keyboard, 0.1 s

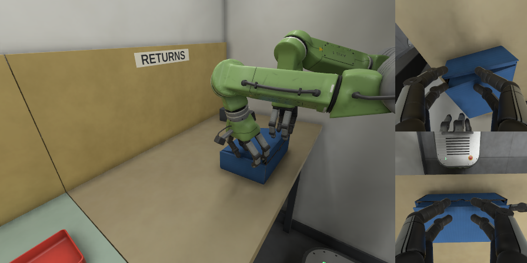R 261 275 566, 0 100 0, -62 0 -78, 36, tips 18 -26 146, 18 26 147, -18 26 147, -18 -26 147. L 139 312 495, 29 94 18, -53 0 85, 49, tips 19 32 146, 18 -32 146, -18 -33 147, -18 33 146. Base. Camera 1207, -3 41 91, 100 7 0

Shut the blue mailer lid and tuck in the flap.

R> a6 f6 w5
